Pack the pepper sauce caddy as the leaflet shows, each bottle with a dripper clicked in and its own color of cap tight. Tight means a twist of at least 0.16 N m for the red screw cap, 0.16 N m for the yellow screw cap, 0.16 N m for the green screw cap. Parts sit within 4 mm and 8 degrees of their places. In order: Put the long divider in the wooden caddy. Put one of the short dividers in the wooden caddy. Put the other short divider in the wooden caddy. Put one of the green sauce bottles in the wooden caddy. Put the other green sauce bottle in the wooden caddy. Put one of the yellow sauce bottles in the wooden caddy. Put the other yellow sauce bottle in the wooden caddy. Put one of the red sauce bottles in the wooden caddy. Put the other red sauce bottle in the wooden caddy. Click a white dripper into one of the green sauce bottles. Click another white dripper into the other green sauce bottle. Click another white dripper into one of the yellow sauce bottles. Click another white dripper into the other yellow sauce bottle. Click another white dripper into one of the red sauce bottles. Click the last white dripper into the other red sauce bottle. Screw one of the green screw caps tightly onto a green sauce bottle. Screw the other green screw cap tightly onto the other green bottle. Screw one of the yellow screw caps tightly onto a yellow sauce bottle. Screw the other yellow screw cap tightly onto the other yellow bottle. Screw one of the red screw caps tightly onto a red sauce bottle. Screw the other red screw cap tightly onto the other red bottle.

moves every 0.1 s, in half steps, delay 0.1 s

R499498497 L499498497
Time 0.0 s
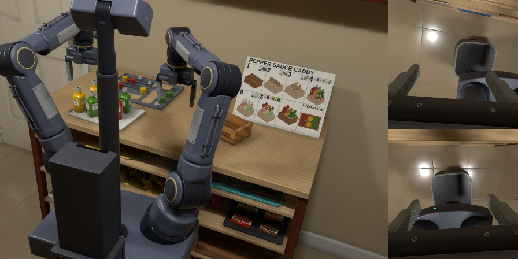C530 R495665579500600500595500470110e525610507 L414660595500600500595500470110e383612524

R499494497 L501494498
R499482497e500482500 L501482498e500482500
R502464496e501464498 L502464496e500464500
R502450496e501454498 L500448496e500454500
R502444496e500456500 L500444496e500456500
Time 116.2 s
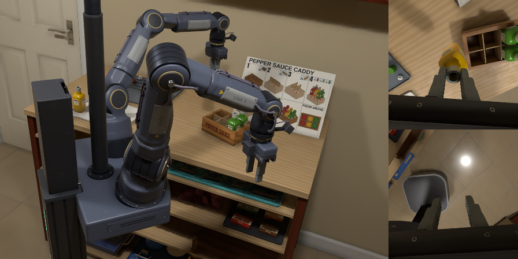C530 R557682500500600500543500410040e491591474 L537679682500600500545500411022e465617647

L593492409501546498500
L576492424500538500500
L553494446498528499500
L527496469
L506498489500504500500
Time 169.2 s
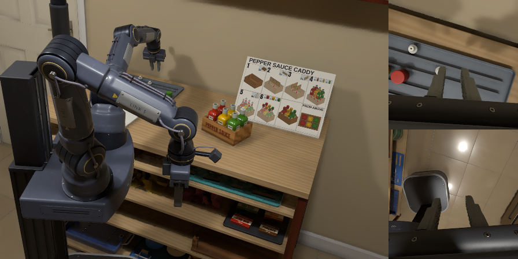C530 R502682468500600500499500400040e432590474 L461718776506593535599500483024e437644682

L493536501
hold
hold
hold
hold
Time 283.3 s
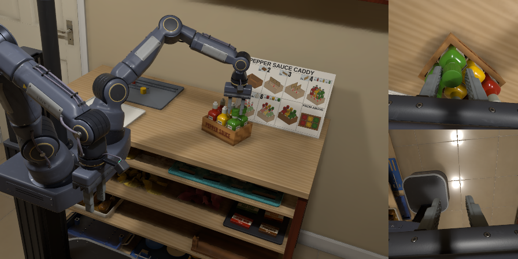C530 R449682459500600500462500408040e385591490 L558706643500600501400500504039e484624657

L499498502498388499500
L498498499500388500500
L498496499500390500500
L500498500500388500500e503492486
L498498504500388500500
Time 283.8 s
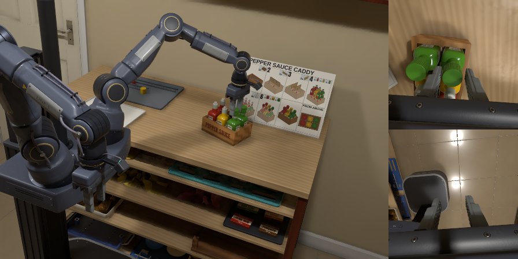C530 R449682459500600500462500408040e385591490 L558706643500600500442500418039e485620652

L496498503500388500500
L497498501501388498500
L498498499501390498500
L497498501498390499500e503492486
L497498501498386499500
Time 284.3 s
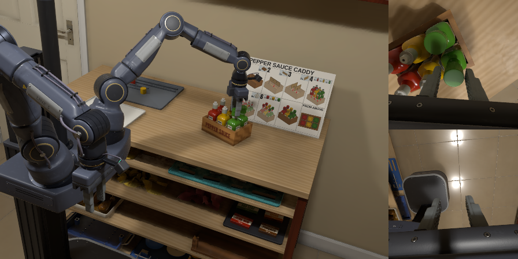C530 R449682458500600500462500408040e385591490 L558706644500600501537501407039e485617648

L497498501500388500500
L496498498500388500500
L496498500501388498500e501492485
L495498502501388498500
L497498501500390500500
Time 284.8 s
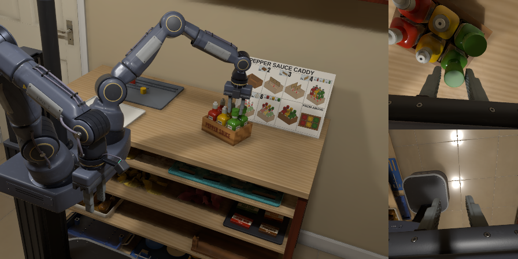C530 R449682458500600500462500408040e385591490 L558706644500600500598500482039e486615643

L498498499498390499500
L496500498498390499500
L496498500501388498461
L496498498500388500500e504494484
L496498498500390500500
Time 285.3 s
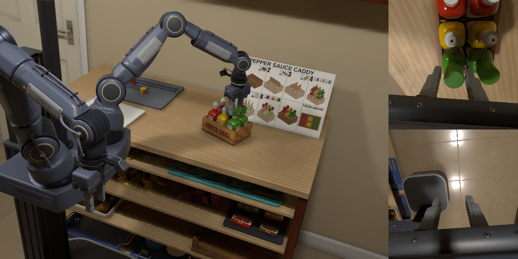C530 R449682458500600500462500408040e385591490 L558706644500600500570500572039e487613638

L498498499500424500500
hold
L500498500501494498500
hold
hold
hold
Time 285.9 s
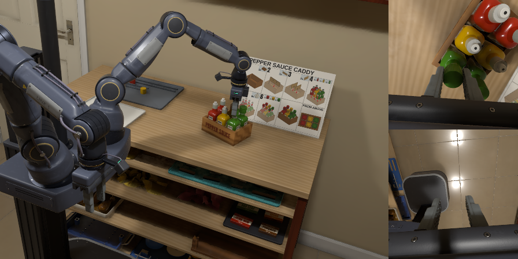C530 R449682458500600500462500408040e385591490 L558706643500600500522500597030e488612636

hold
hold
L499500502
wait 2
L500500500501544498500
L500500500501588498500
L499500502500610500500
L496500503499612502500
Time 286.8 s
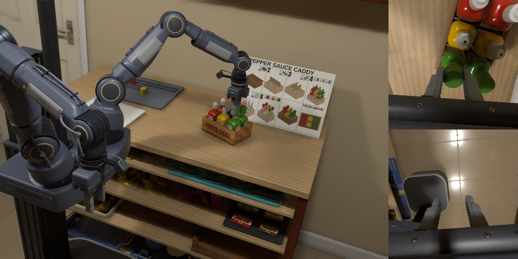C530 R449682458500600500462500408040e385591490 L558706644501600500558499581030e487613637

L497500501502612501500e498512526
L497500501502610501500
L497500501499612502500
L497500501499612502500
L498500499502610501500
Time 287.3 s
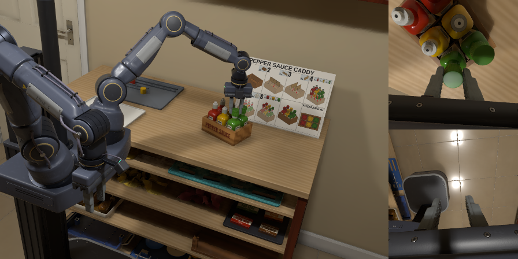C530 R449682458500600500462500408040e385591490 L558706644501600500600499495030e486615643

L498500499502610501500
L498500499501612503500
L498500499499612502500e499516524
L496500498499612502500
L496500500502612501500
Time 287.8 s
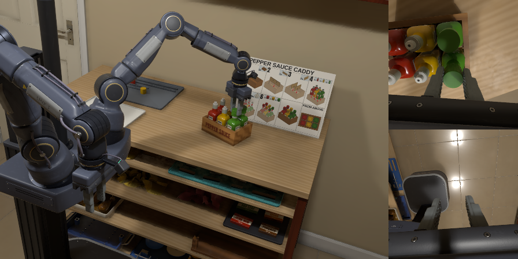C530 R449682458500600500462500408040e385591490 L559706644501600500551500414030e486617647

L496500498502612501500
L496500500501614503500
L496500500501612503500e501518521
L496500500502610501500
L496500500502612501500
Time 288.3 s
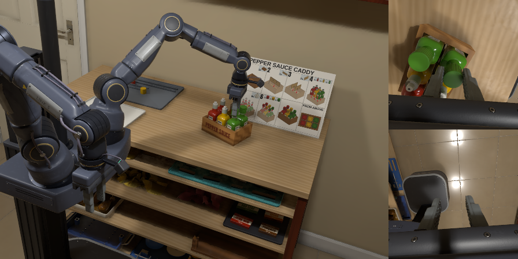C530 R449682458500600500462500408040e385591490 L559706643501600500455500411030e485620652

L496500500502612501500
L496500500502612501500
L496500500502610501500e499518520
L496500500502612501500
L497500501502612501500
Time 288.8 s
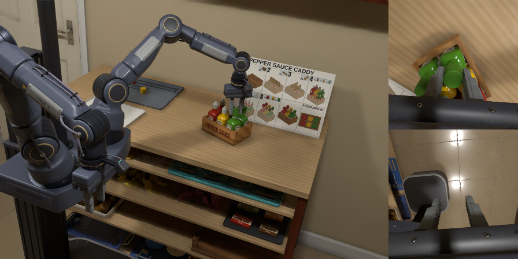C530 R449682458500600500462500408040e385591490 L558706643501600500401501488030e484623656

L497500501501614503500
L496500503501612503500
L495500502500612500500e499520520
L496500500500610500500
L497500501500612500500
